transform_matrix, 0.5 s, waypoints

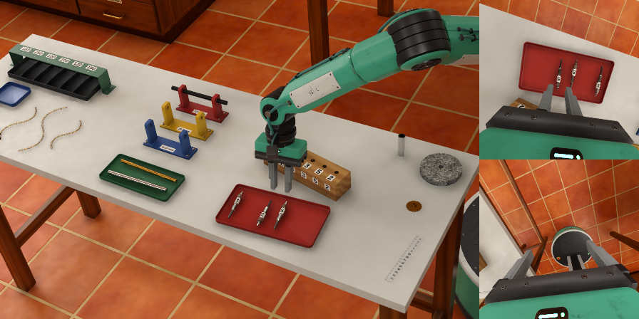R 491 97 267, 0 0 -100, 0 -100 0, 110. L 405 731 87, -7 20 -98, 96 30 0, 24. Camera -501 1694 1398, 54 -50 -68, -75 -65 -12
right matrix: 1.000 0.000 -0.001 0.491 0.000 -1.000 -0.002 0.097 -0.001 0.002 -1.000 0.267; gripper: 0.110
left matrix: -0.288 0.955 -0.067 0.405 0.934 0.296 0.201 0.731 0.212 -0.005 -0.977 0.087; gripper: 0.024

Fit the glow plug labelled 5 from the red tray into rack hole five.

right matrix: 1.000 0.001 -0.003 0.491 0.001 -1.000 -0.002 0.097 -0.003 0.002 -1.000 0.267
left matrix: -0.323 0.944 -0.072 0.404 0.917 0.331 0.224 0.732 0.235 0.006 -0.972 0.019
